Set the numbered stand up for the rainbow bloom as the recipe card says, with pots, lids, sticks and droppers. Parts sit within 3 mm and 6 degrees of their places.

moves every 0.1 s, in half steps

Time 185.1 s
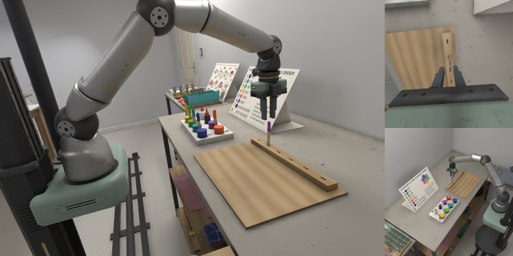C519 R560562432500600500596500529023e480475400

R500540500
R501548502
R500544503
R500536503
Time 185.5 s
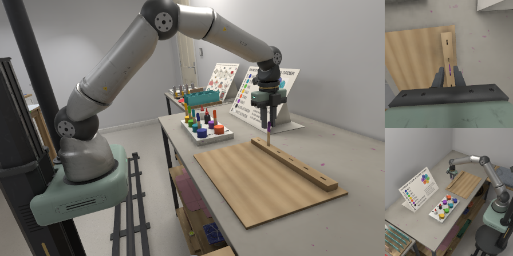C519 R560571432500600500596500529023e483478400

R500526500
R500518500
R500512500
R500506500
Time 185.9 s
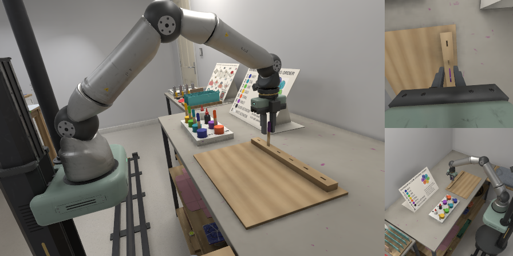C519 R560575432500600500596500529023e484479400

hold
hold
R502500499500498500477
hold
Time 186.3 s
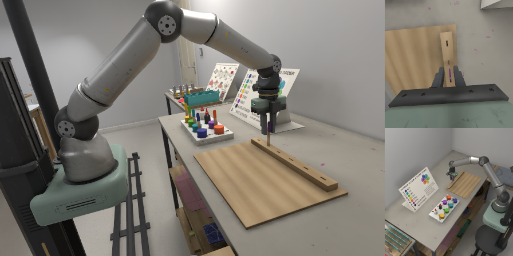C519 R560576432500600500595500530009e484479400

hold
hold
hold
hold
R498472501500502500500
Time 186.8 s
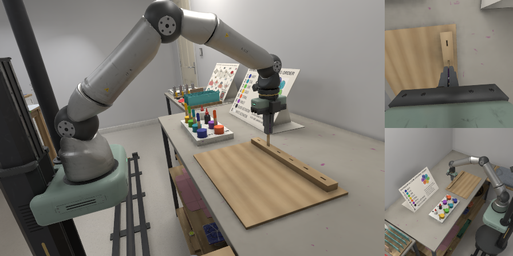C519 R560575432500600500595500530002e484479400

R497446505500504500500
R482438525500516500500
R469446547500530500500
R460456558500536500500
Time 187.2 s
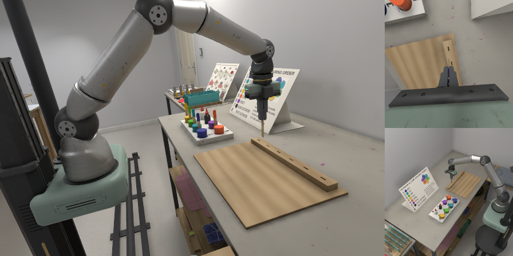C519 R556562439500600500599500514002e479473403

R461464559500536500500
R461472559500538500500
R459472560500538500500
R459472560500536500500
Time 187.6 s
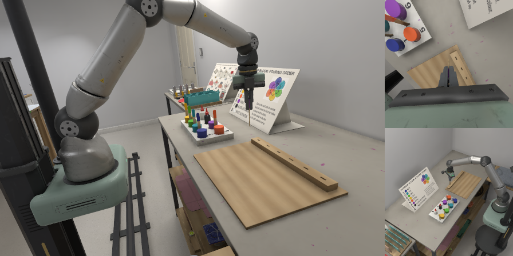C519 R547556452501600500599499485002e472467411

R459472560501536502500
R461474559500538503500
R461474559498538501500
R459472560500538500500
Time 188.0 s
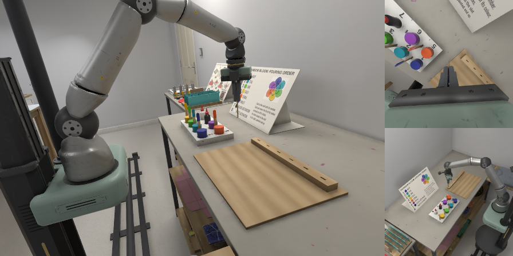C519 R538550466500600500591500458002e467464418

R458472559500538500500e478488521
R461474559500536500500
R462478561500536500500
R459482560501538502500
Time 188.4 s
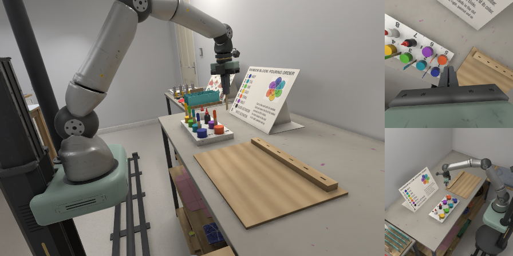C519 R530544479500600500575500434002e462462423

R459486560501538502500
R461492559500538500500
R461500559500538500500
R461512559500538500500
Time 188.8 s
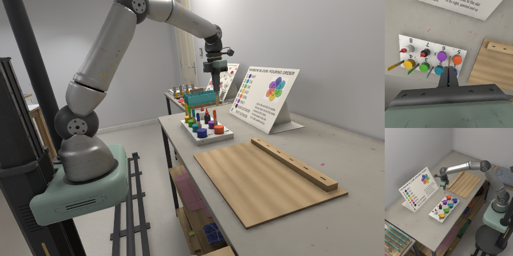C519 R521543492500600500553500415002e459462430

R461526559500536500500
R463552555502534499500
R467574548502530499500
R479584534500522500500
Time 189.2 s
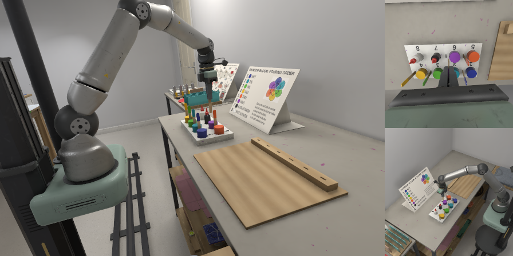C519 R514556503500600500530500405002e458465438

R488584520500512500500
R494566508500506500500
R497542503
R500522500
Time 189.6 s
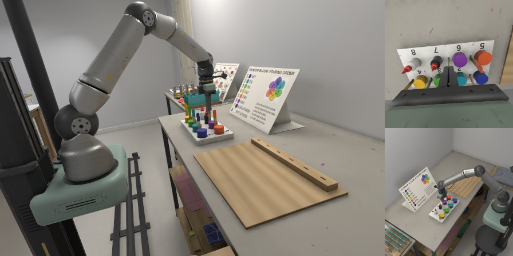C519 R512569505500600500526500404002e461469443

R500508500
hold
hold
hold
R498506501499500498500
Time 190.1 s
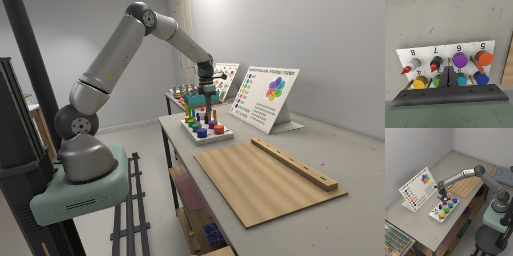C519 R512569505500600500526500404002e461470443

R498512501496500498500
R498518504
R498520504
R500520503
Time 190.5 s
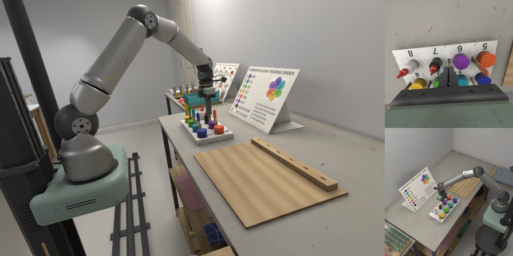C519 R512573506501600498526498404002e461471445

R500518503
R498512504
hold
hold
hold
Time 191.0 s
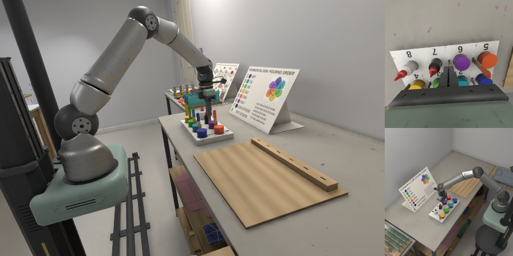C519 R512575506501600497526497404002e462472446

R500500500500500500500
hold
hold
hold
R501500502500500500518
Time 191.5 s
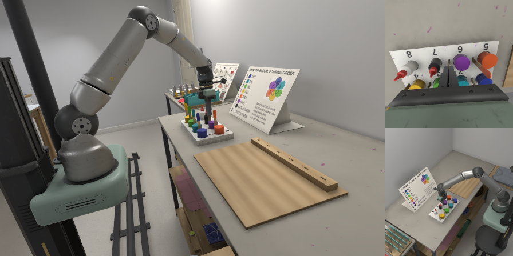C519 R512575506501600497526497404002e462472446

hold
R500500500
hold
R500492500503500500500
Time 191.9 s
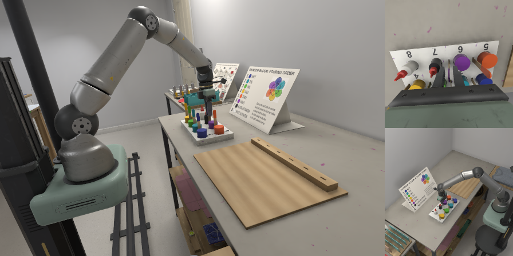C519 R512575506501600497526497404020e461472446

R500472500
R500446500
R498424501
R493416495500500500540
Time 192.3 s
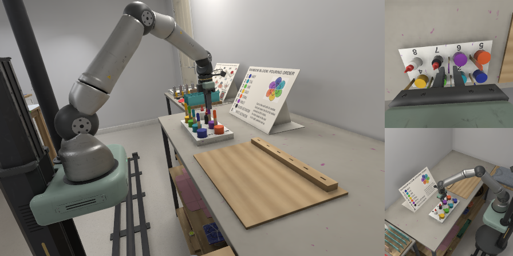C519 R512564506501600498526498404020e459468443

R481418484501500502540
R470430473501500502540
R462448467501500502540
R462466467501500502500
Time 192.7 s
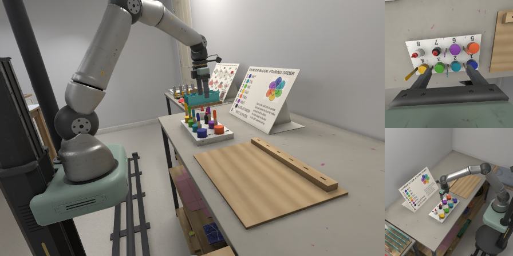C519 R506549501501600499526499404100e451460436

R471478475501500502500
R481488484
R491496492
hold
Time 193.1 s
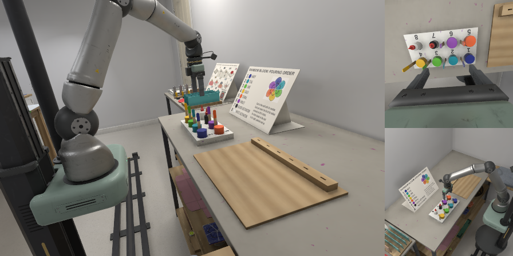C519 R501545497501600500526500404100e447456432

hold
hold
hold
hold
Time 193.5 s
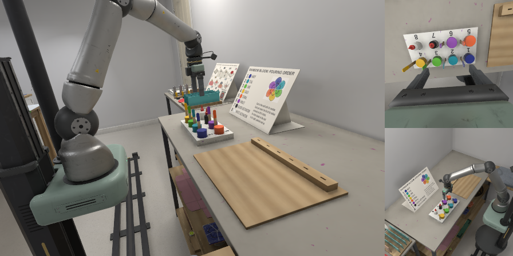C519 R501545497500600500526500404100e447456432

hold
hold
hold
hold
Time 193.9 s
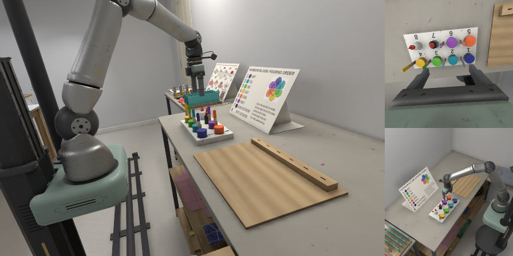C519 R501545497500600500526500404100e447456432

done
